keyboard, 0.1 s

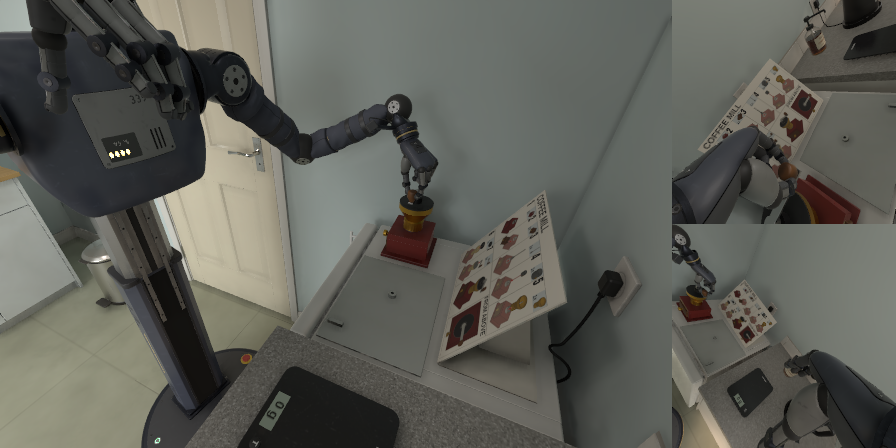R -202 59 302, 0 100 0, 100 0 -3, 96, tips 15 -12 123, 21 106 124, 4 106 125, -13 107 122, -28 104 102. L 204 384 746, 0 100 -1, -54 1 84, 9, tips 15 -30 124, 15 -65 125, 7 -45 63, -10 -42 56, -22 -42 51. Base. Camera 626, 0 54 84, 100 0 0

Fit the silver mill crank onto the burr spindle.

L> d2 f1 s1 q1 x9
